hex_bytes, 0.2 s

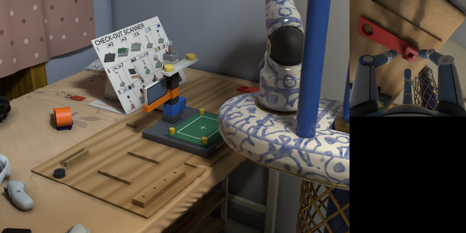R 375 755 1954, -6 100 4, 79 7 -61, 54, tips 0 -35 146, 30 18 147, -31 18 146. Base. Camera 829, 0 42 91, 100 1 0

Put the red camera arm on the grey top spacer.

80280380E8008008009F2800800800800800800800800800800800800
